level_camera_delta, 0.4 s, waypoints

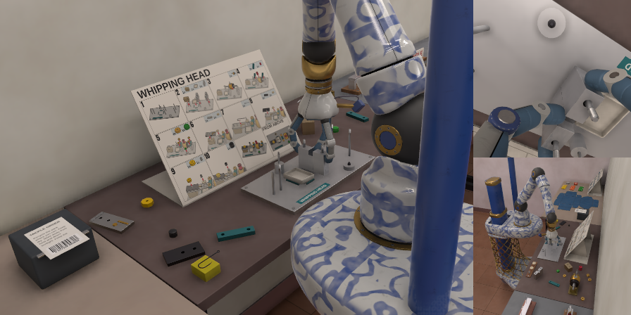R 146 525 1055, -3 100 -1, -72 -2 -69, 49, tips 0 5 139, 43 17 146, -43 17 146. Base. Camera 581, -4 45 89, 100 9 0

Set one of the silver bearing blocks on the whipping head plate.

R500500500500500500501t500498500i501500500m499500500 B500500500
